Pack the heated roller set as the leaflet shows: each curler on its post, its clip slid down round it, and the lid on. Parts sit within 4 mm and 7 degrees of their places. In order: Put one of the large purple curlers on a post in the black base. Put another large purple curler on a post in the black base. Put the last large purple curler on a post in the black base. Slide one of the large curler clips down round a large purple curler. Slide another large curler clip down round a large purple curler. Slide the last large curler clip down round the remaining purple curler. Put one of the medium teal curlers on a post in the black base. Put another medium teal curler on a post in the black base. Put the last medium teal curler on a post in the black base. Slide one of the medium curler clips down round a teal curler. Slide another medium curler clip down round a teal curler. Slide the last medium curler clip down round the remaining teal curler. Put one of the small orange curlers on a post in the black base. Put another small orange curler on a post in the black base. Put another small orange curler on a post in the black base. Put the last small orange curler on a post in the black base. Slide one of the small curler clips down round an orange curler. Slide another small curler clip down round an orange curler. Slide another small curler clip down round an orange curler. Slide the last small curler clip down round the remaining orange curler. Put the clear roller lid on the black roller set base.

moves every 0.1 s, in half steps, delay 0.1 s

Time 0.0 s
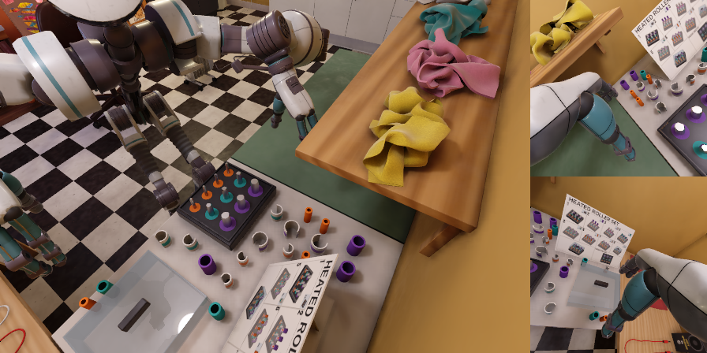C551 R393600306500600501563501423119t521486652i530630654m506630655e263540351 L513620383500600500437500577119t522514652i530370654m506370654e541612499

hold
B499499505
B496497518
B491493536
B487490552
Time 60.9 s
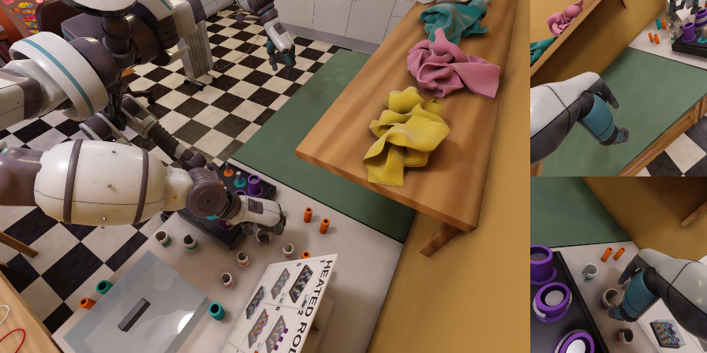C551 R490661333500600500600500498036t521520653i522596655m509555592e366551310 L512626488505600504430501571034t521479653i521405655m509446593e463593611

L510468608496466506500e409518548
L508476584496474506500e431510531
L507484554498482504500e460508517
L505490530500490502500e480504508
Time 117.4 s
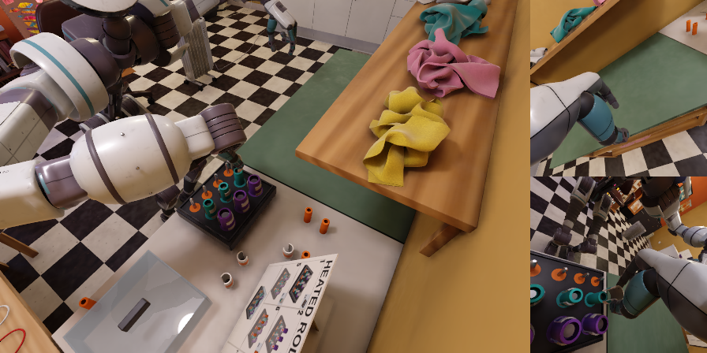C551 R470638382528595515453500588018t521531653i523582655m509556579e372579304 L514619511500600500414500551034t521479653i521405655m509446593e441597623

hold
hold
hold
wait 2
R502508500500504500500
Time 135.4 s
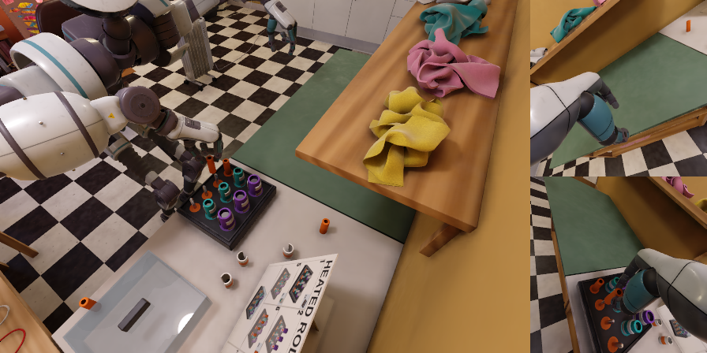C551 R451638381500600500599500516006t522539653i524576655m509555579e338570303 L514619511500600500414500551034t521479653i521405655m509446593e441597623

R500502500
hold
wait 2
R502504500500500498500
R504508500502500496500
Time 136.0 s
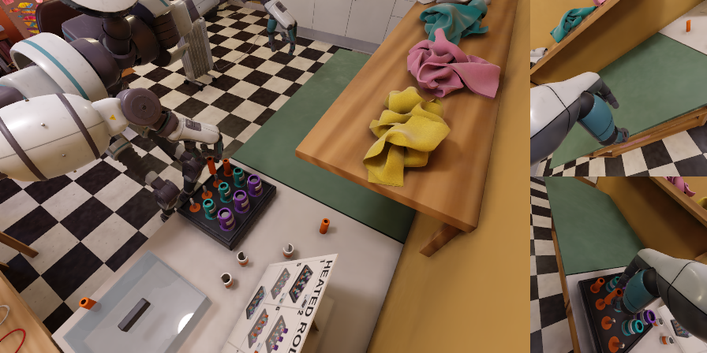C551 R451638381500600500599500516006t522539653i524576655m509555579e338570303 L514619511500600500414500551034t521479653i521405655m509446593e441597623

R502512500502500494500
R502512500
R502512498
R502510500500500498500
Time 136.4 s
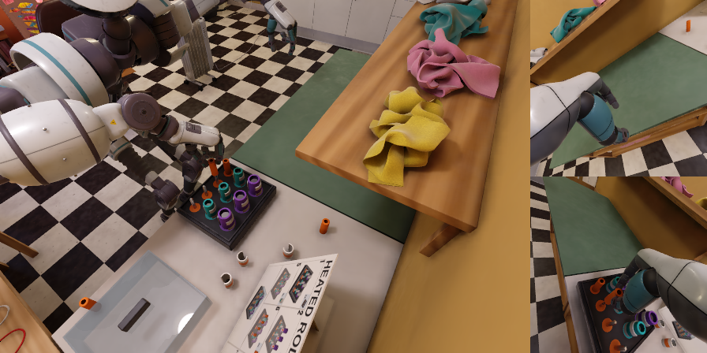C551 R452641381503600501599497516006t522539653i524576655m509555579e337572302 L514619511500600500414500551034t521479653i521405655m509446593e441597623

R500512500
R498518500
R500530500
R500538500e508524496
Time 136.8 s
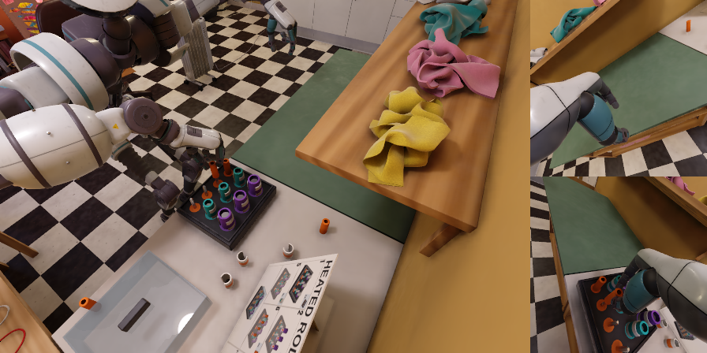C551 R452644381504600501599496516006t522539653i524576655m509555579e337574302 L514619511500600500414500551034t521479653i521405655m509446593e441597623

R500542500
R500540500
R500532500
R500520500
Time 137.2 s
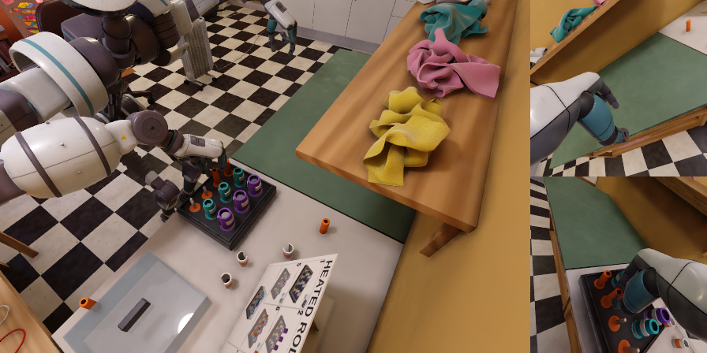C551 R452653381503600501599496516006t522539653i524576655m509555579e339578301 L514619511500600500414500551034t521479653i521405655m509446593e440597623

hold
R500504500
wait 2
R500502500t501508498i501492498m500501499
Rt500503499i500497499m500501500
Rt500499500i500501500m500499500
R500498500m500499501
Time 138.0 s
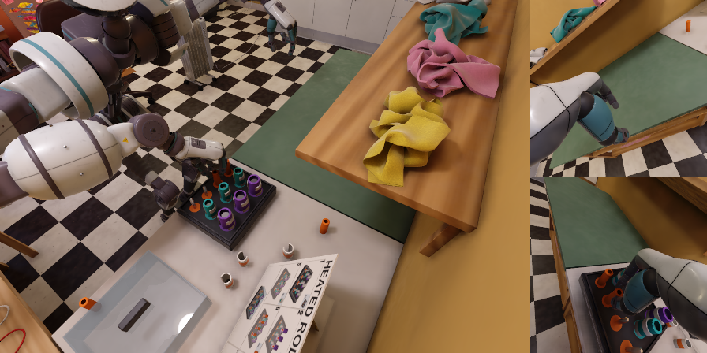C551 R452654381504600501599496516008t522538653i524576655m509556579e339579301 L514619511500600500414500551034t521479653i521405655m509446593e440597623

R498484498t500499500i500501500
R498468496t500499500
R490464486t500497500i500503500
R481468470t500494500i499507500m500500502
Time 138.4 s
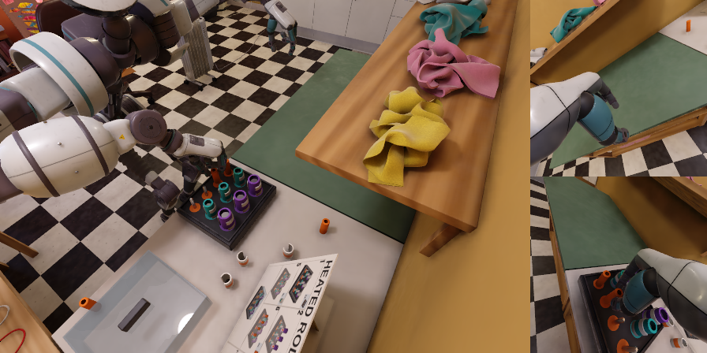C551 R452650380504600501599496516010t521537653i524578655m509555579e338577301 L514619511500600500414500551034t521479653i521405655m509446593e440597623

R465482443m500500507
R451494421500498502500t500497500m500498509e388542512
R438500403m500499509
R428500393500498502500m500500503
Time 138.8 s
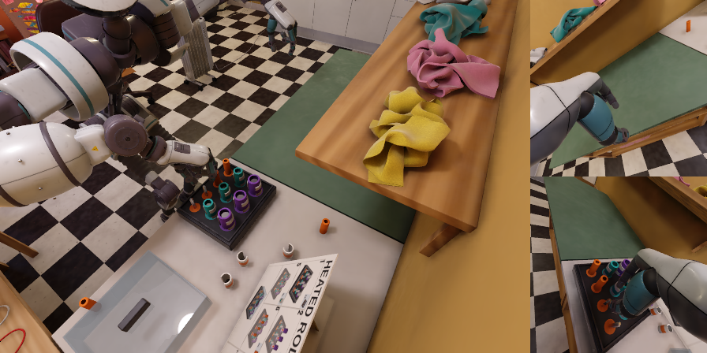C551 R444647367503600501598496517017t521531653i523585655m509553587e321581303 L514619511500600500414500551034t521479653i521405655m509446593e440597623

R424498393500496502500m500500503
R424500393m500501503
R422502395
R420502395498498504500
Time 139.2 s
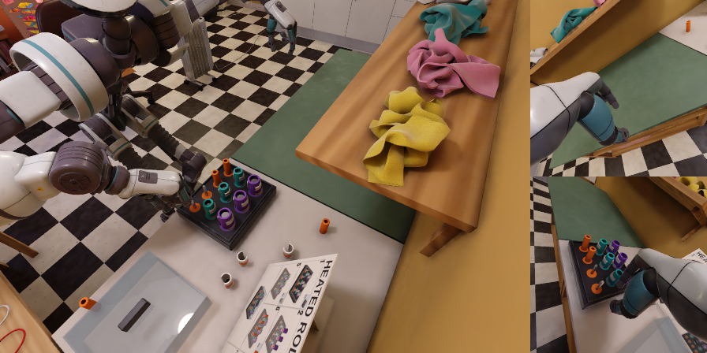C551 R428647344503600501598496519018t521531653i523585655m509554592e293594311 L514619511500600500414500551034t521479653i521405655m509446593e440597623

R418500394498496504500e425546549
R416498396
R414500398498498504500
R414500398498498504500
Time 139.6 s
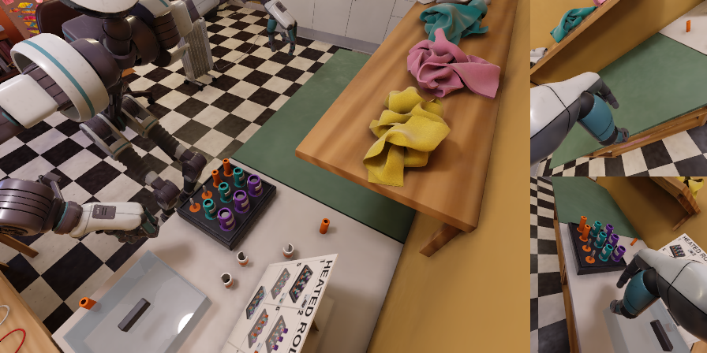C551 R410647323503600501598497521018t521531653i523585655m509554593e275606323 L514619511500600500414500551034t521479653i521405655m509446593e441598623

R412508400
R412514402498498504500e465524535
R414522408498496504500e469516531
R421530419e480514524
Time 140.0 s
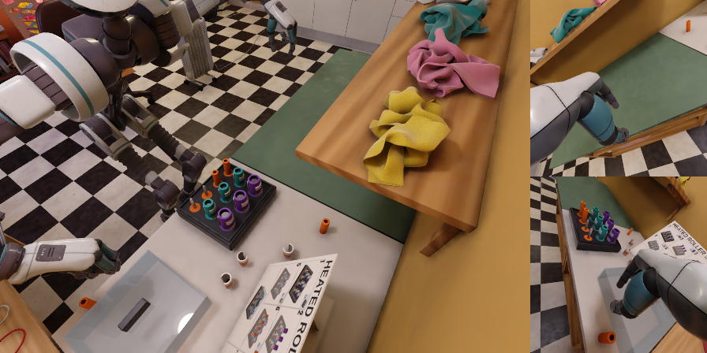C551 R392649302502600500597498523018t521531653i523585655m509554593e265614332 L514619511500600500414500551034t521479653i521405655m509446593e441597623

R439536439e488510516
R457532457498500506500
R478522476498500504500
R492512490
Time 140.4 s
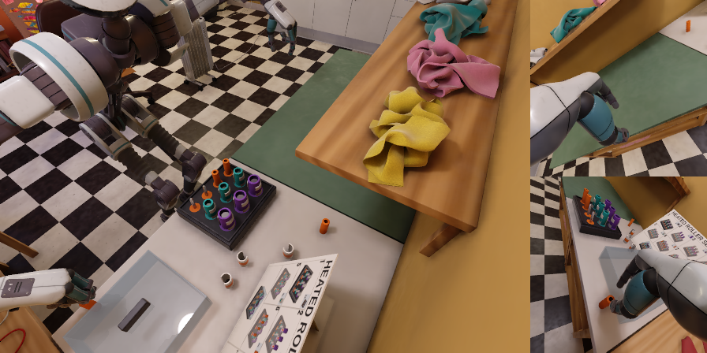C551 R380655290501600500597499525018t521531653i523585655m509554593e261616336 L514619511500600500414500551034t521479653i521405655m509446593e440597623

hold
R500502500
R500502500
hold
hold
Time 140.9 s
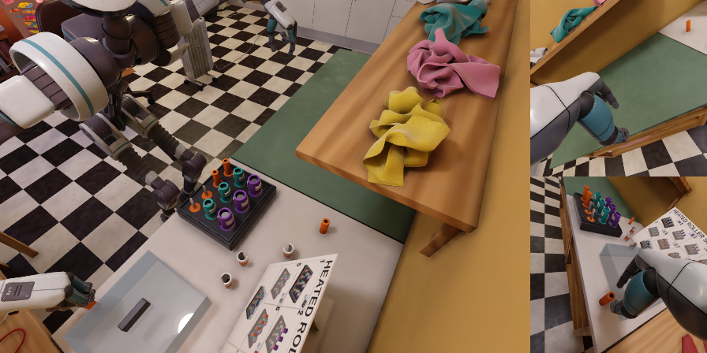C551 R380657290500600500597500524018t521531653i523585655m509554593e261617336 L514619511500600500414500551034t521479653i521405655m509446593e441597623

hold
R500514504t500503500i500496500
R500528508t500504500i500494500
R500536506t500504500
R500532502t500503500i501494500
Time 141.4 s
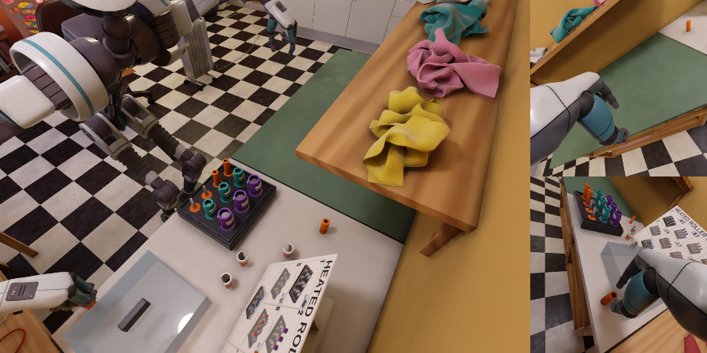C551 R380659290500600500597500524016t521533653i523583655m509554593e260617337 L514619511500600500414500551034t521479653i521405655m509446593e441597623

R500520500t500503500i501494500
Rt500503500i501494500
R500500500t500503500i500497500
Ri500496498
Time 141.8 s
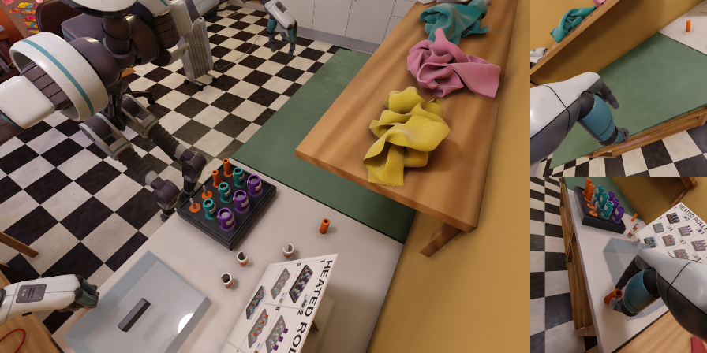C551 R380664291500600500597500524008t522536653i524575656m509554593e260618337 L514619511500600500414500551034t521479653i521405655m509446593e440597623

Rt500507498i501492497m500500497
R500498502t501511497i502488496m500499496
R508482510i502489497
R520458524t501511497i502489497m500500496
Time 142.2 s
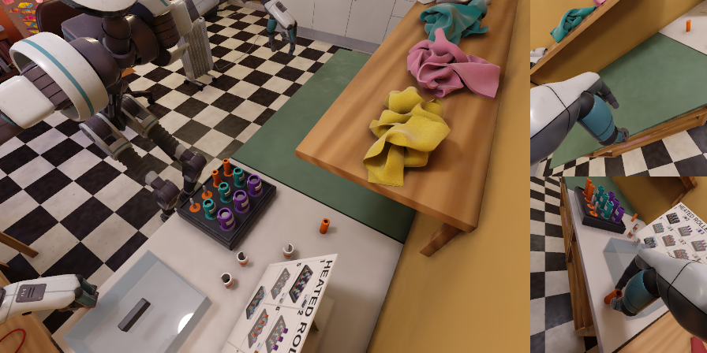C551 R380664291500600500597500524006t521537653i524574655m509554590e260618338 L514619511500600500414500551034t521479653i521405655m509446593e441597623

R541424547m500500496e512480482
R561404567m500500496
R576406589m500500496
R586422602
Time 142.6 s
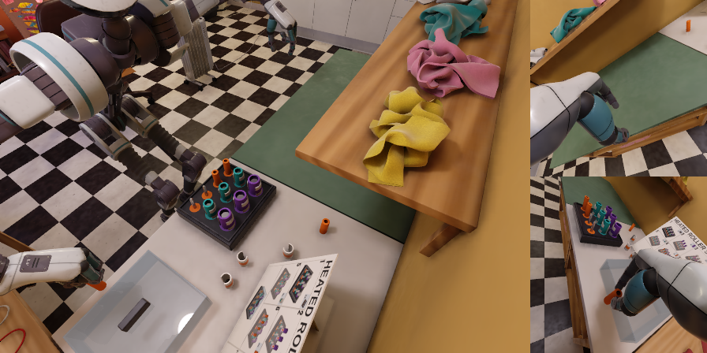C551 R389647302500600499597500524006t521538653i524574655m509554585e262615334 L514619511500600500414500551034t521479653i521405655m509446593e441597623

R590454606m500500496
R592482606
R592498608t502510498m500501497
R592500608
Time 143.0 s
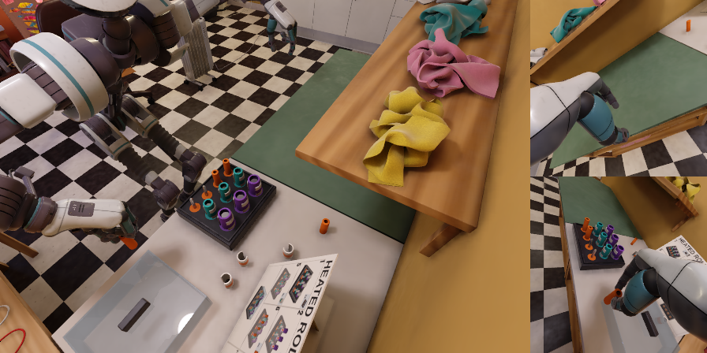C551 R408639325499600499597501524006t521538653i524574655m509554581e273608324 L514619511500600500414500551034t521479653i521405655m509446593e441597623

R590500608502498498500
R588498606
R580498595
R569500581e587448462
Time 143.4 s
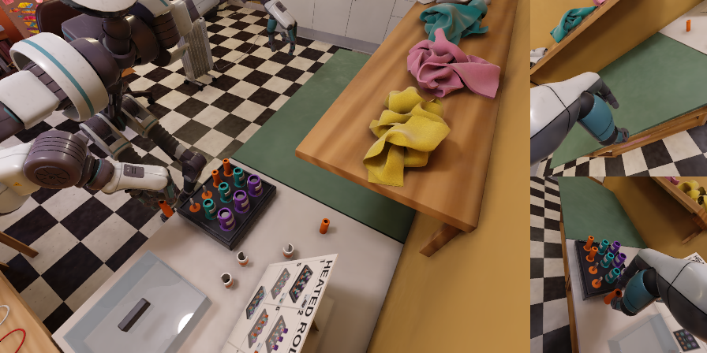C551 R426638347499600499597501525007t522537653i524574655m509555579e290595313 L514619511500600500414500551034t521479653i521405655m509446593e441597623

R549500557e564468475 Le500498502
R529500535
R514500514
hold
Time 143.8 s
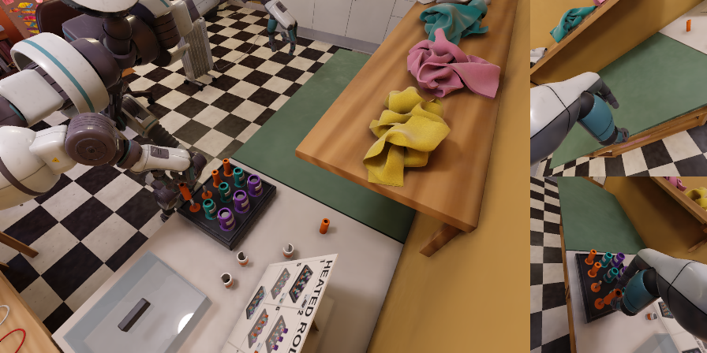C551 R435638358499600499597501525007t522537653i524574655m509555579e305586307 L514619511500600500414500551034t521479653i521405655m509446593e441597623

hold
hold
hold
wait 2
R504508500
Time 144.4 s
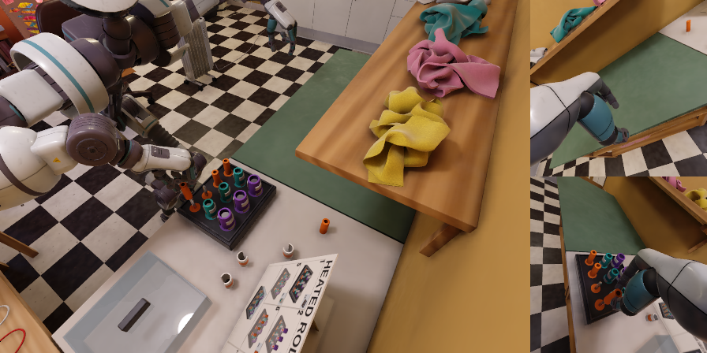C551 R436638358500600500597500525007t522537653i524574655m509555579e306586307 L514619511500600500414500551034t521479653i521405655m509446593e440597623

R506514500
R506516500
R502512500
R500512500
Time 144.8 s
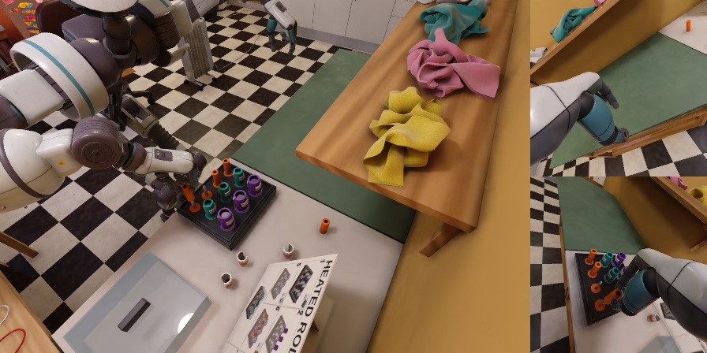C551 R437641358500600500597500525007t522537653i524574655m509555579e307586306 L514619511500600500414500551034t521479653i521405655m509446593e440597623

R498516500
R500528500t502511497m500501499
R500540500
R500544500
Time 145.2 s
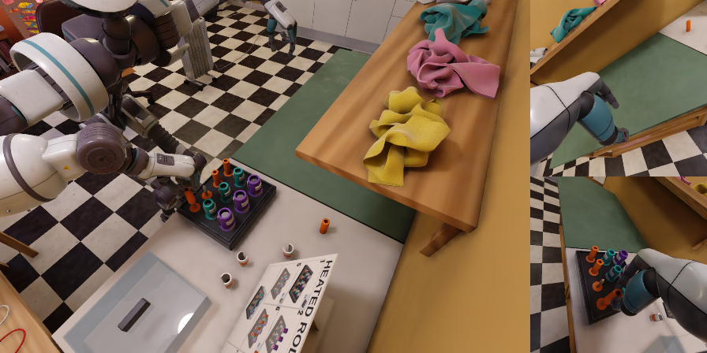C551 R437646358500600500597500525007t522538653i524574655m509556579e307586306 L514619511500600500414500551034t521479653i521405655m509446593e440597623

R500540500
R500530500
R500520500
R500510502
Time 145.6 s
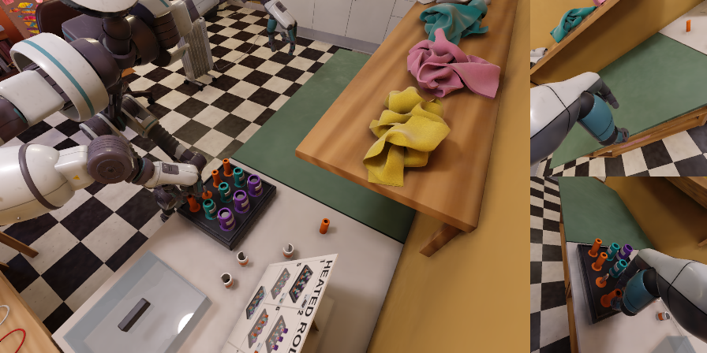C551 R437653358500600500597500525007t522538653i524574655m509556579e307588306 L514619511500600500414500551034t521479653i521405655m509446593e440597623

hold
hold
hold
R500502498t501506499i501495499
R500500498t500501500i500500501
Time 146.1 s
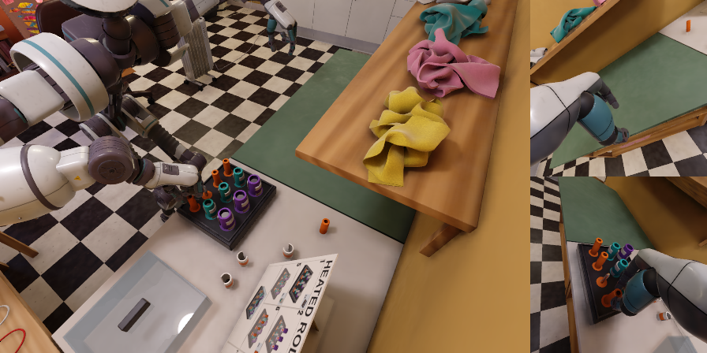C551 R437654358500600500597500525007t522538653i524574655m509556579e308588306 L514619511500600500414500551034t521479653i521405655m509446593e440597623

Rt500499500i500501500
R500498500
R500486500t500499500i500501499
R504468500t500499500
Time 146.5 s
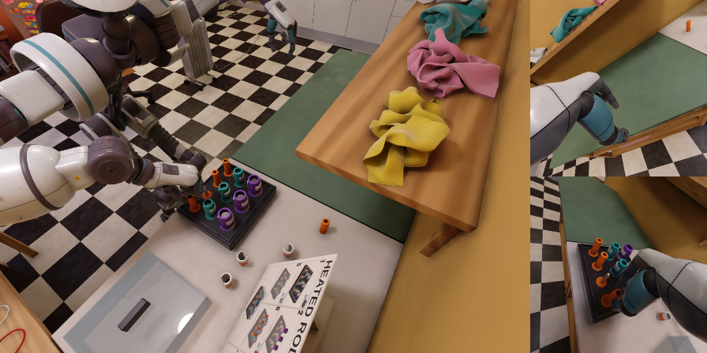C551 R436653358500600500597500525010t522536653i524576655m509556579e307588306 L514619511500600500414500551034t521479653i521405655m509446593e440597623

R516452498498500500500t500495500i499505500m500500501
R534446495494500500500t500493500i498508500m500499506e534476489
R562464491490498498500m500500507
R586488488488498498500t500498500m500500507
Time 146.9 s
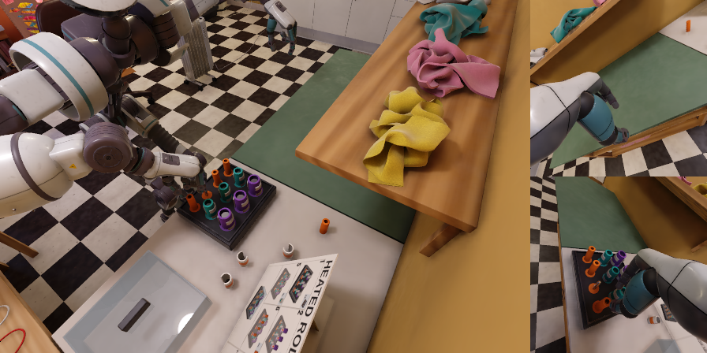C551 R441643357501600497597500525018t522530653i523582655m509555582e311585305 L514619511500600500414500551034t521479653i521405655m509446593e440597623

R608500482484496496500t500501500m500500503
R620500480482496494500t500502500m499500503
R624500480480496494500m499500503e624464494
R626500480480498494500e624472500
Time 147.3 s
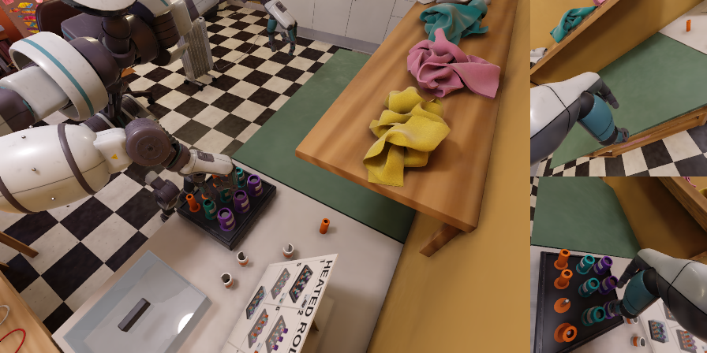C551 R465643353503599486596501527019t522531653i523585655m509555587e334575302 L514619511500600500414500551034t521479653i521405655m509446593e440596623

R626500480480498492500m500500503e622474508
R626500480480496492500e618476514
R626502480480496492500m500500502e614484518
R626504480480496492500m500500502e610490522
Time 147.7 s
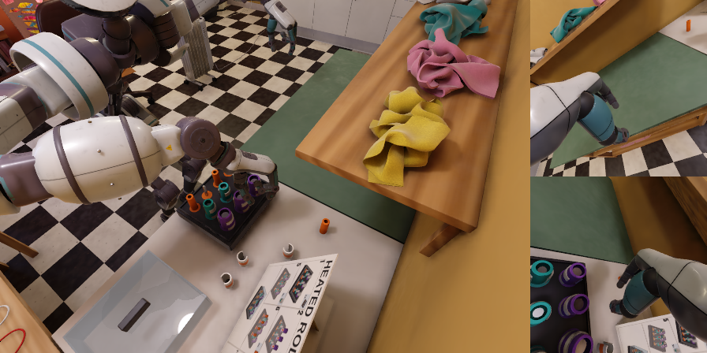C551 R492643349507596473596501529019t522531653i523585655m508555591e360569304 L514619511500600500414500551034t521479653i521405655m509446593e441597623

R626512478478496492500e610500526
R624522478478496492500m500499502
R616536480482496492500
R604544482484498492500
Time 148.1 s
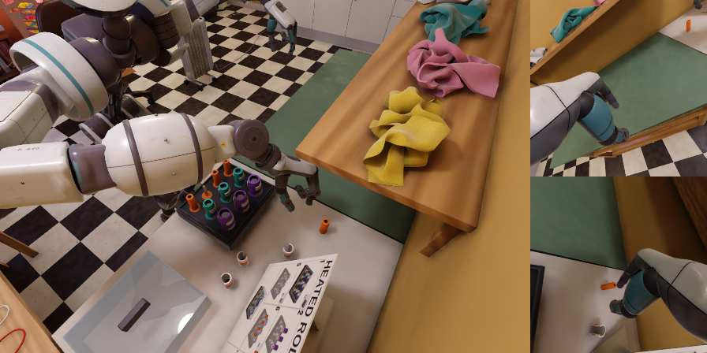C551 R518646344512591460595501532018t522531653i523585655m508554593e384568310 L514619511500600500414500551034t521479653i521405655m509446593e440597623

R580548485486498494500e568530523
R554544489490498494500e546532515
R528532493494498496500e526528506
R510516496e510514502
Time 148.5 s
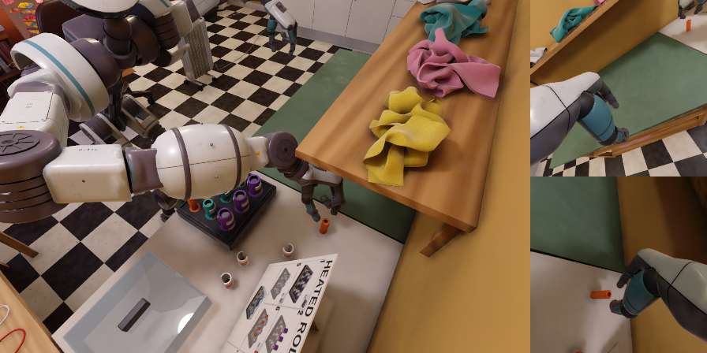C551 R534655341515587454595501533018t522531653i523585655m508554593e399573316 L514619511500600500414500551034t521479653i521405655m509446593e441597623

R502506498
hold
R500502500
hold
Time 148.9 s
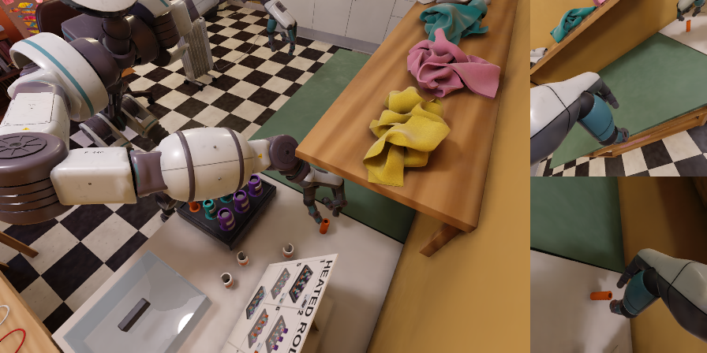C551 R535657341516587453594500533018t522531653i523585655m508554593e401575316 L514619511500600500414500551034t521479653i521405655m509446593e440597623

hold
hold
R500514496t499502500i500498500
R500528494t500505500i501494500
R500538496
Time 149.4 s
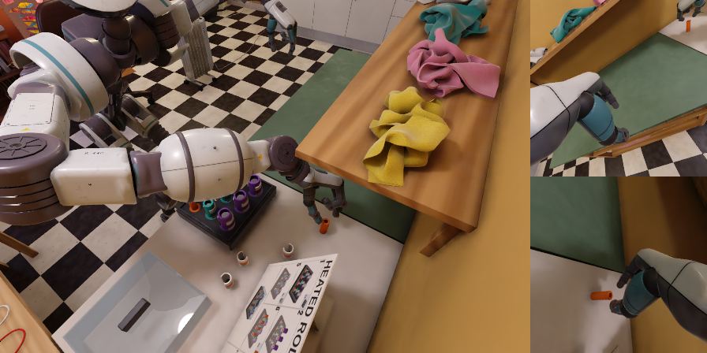C551 R535658341516587453594500533018t522531653i523584655m508554593e401575316 L514619511500600500414500551034t521479653i521405655m509446593e440597623

R500534498t500504500i501494500
R500520500t500504500i501494500
Rt500504500i501495500
Rt500499500i500499500
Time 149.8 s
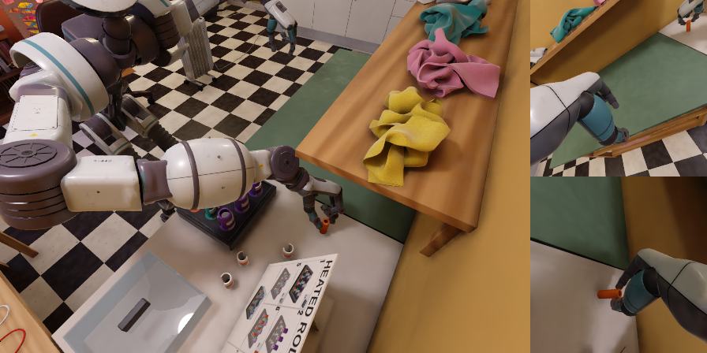C551 R535664340516587453594500533009t522537653i524577655m508554593e402578316 L514619511500600500414500551034t521479653i521405655m509446593e440597623

Rt500504499i500495499m500500499
Rt501508498i501491497m500500496
R498498500t501512497i502489496
R488482504500504500500m500500496
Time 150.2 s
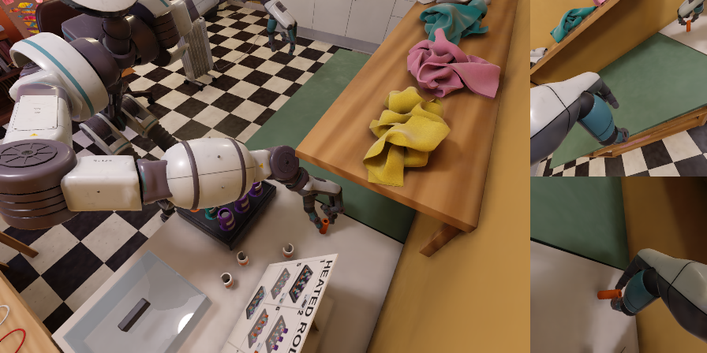C551 R535664340516587453594500533007t521537653i524575655m508554592e402578316 L514619511500600500414500551034t521479653i521405655m509446593e440597623

R474462510500510500500t501513497i501489497m500500496
R450430519500518500500m500500496e466466489
R425406529500526500500m500500496e452450487
R401394536500534500500t502512497m500500496e446440489
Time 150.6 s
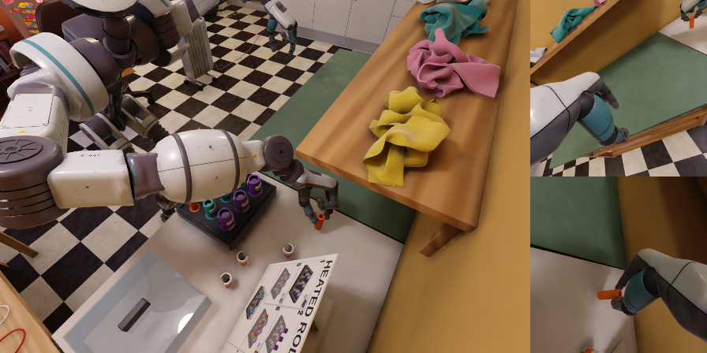C551 R529657342513587452596500526006t521538653i524575655m509554586e398574314 L514619511500600500414500551034t521479653i521405655m509446593e440597623

R387400542500540500500e450436495
R379426544500542502500m500500496e460446499
R377454546500544504500e474456504
R377480544500544504500e484466506
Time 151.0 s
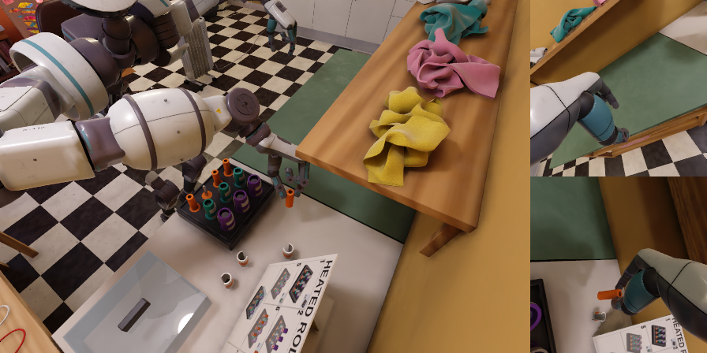C551 R505637350502587450600498501006t521538653i524575655m509554582e387563312 L514619511500600500414500551034t521479653i521405655m509446593e440597623

R379496544500544504500t503512497m500501498e494478506
R377500542498544504500e498478506
R377500542498544504500e504478508
R377500542500544504500e508482510
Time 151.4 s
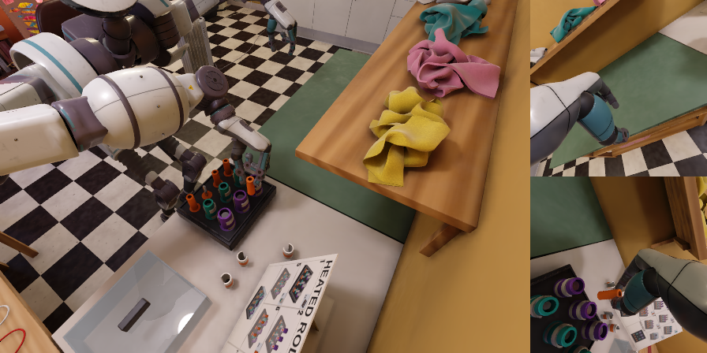C551 R479634359486587453595499470007t521538653i524575655m509555579e383558312 L514619511500600500414500551034t521479653i521405655m509446593e440597623

R381502542500544504500e514486510
R395504536500538504500e514486510
R415506528500532504500e516490510
R442510519500522504500e516480516
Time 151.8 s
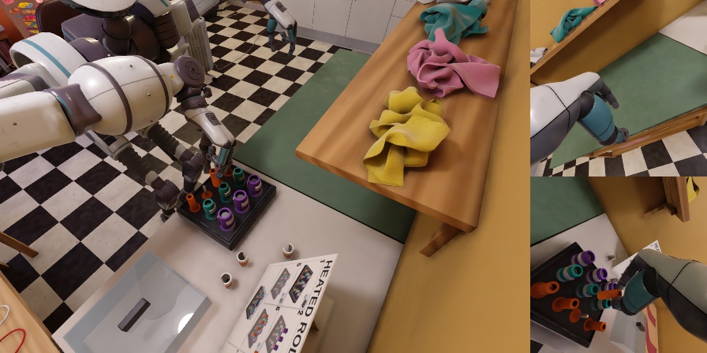C551 R454634367474587459583498444007t521538653i524575655m509555579e383555313 L514619511500600500414500551034t521479653i521405655m509446593e440597623

R466514513500514504500e516470518
R486514508e516476518
R496514502
R500510500
